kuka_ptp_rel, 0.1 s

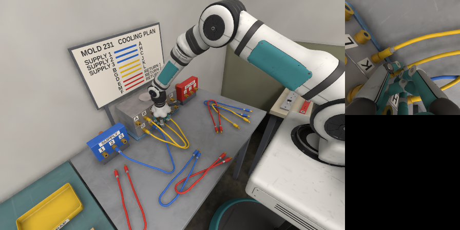R joints -5 56 83 -13 35 -81, 699 20 55, 13 -12 -99, -9 99 -13, 13, tips 0 -11 148, -14 4 119, 8 14 149, -8 15 150, 20 7 91. Torso joints 774. Base. Camera 140 459 678, 57 -53 -63, -73 -68 -9

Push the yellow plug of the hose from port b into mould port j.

PTP_REL {A1 -0.04, A2 0.38, A3 -0.91, A4 0.16, A5 0.54, A6 -0.16}
GRIP(0.0)
